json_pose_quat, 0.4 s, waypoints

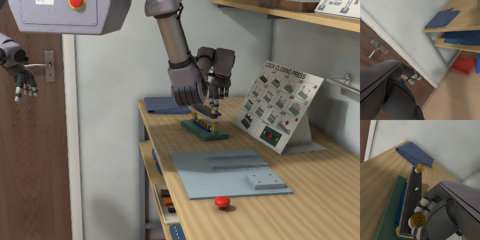R 541 -319 125, -1 0 -100, 96 28 -1, 21, tips 12 29 124, 22 65 125, 5 65 125, -12 43 56, -28 40 51. L 320 340 175, 0 0 -100, -100 0 0, 96, tips 15 12 123, 26 -105 124, 5 -106 125, -16 -106 122, -40 -102 103. Base. Camera -1298 -578 589, 94 20 -27, 21 -98 1
{"right": {"position": [0.541, -0.319, 0.125], "rotation": [0.003, -0.600, -0.800, 0.005], "gripper": 0.021, "thumb": [0.012, 0.029, 0.124], "index": [0.022, 0.065, 0.125], "middle": [0.005, 0.065, 0.125], "ring": [-0.012, 0.043, 0.056], "little": [-0.028, 0.040, 0.051]}, "left": {"position": [0.320, 0.340, 0.175], "rotation": [0.001, -0.707, 0.707, 0.000], "gripper": 0.096, "thumb": [0.015, 0.012, 0.123], "index": [0.026, -0.105, 0.124], "middle": [0.005, -0.106, 0.125], "ring": [-0.016, -0.106, 0.122], "little": [-0.040, -0.102, 0.103]}, "base": [0.000, 0.000, 0.000]}

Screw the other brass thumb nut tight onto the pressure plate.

{"right": {"position": [0.541, -0.317, 0.126], "rotation": [0.001, -0.693, -0.721, 0.006], "gripper": 0.006, "thumb": [0.021, 0.062, 0.110], "index": [0.021, 0.049, 0.120], "middle": [0.005, 0.049, 0.118], "little": [-0.027, 0.040, 0.051]}}
